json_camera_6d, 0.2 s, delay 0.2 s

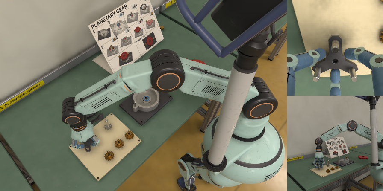R -242 200 998, 1 58 81, 18 80 -58, 37, tips 0 -26 146, 22 13 147, -23 14 146. Base. Camera 969, -1 -58 -81
{"arm": {"position": [-0.242, 0.200, 0.998], "rotation": [0.984, -0.149, 0.100, 0.179, 0.798, -0.576], "gripper": 0.037, "thumb": [0.000, -0.026, 0.146], "index": [0.022, 0.013, 0.147], "middle": [-0.023, 0.014, 0.146]}, "base": [0.000, 0.000, 0.000]}

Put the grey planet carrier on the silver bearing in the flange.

{"arm": {"position": [-0.242, 0.200, 0.998], "rotation": [0.984, -0.149, 0.100, 0.179, 0.798, -0.576], "gripper": 0.014, "thumb": [0.000, -0.013, 0.142], "index": [0.004, 0.003, 0.139], "middle": [-0.006, 0.004, 0.140]}, "base": [0.000, 0.000, 0.000]}
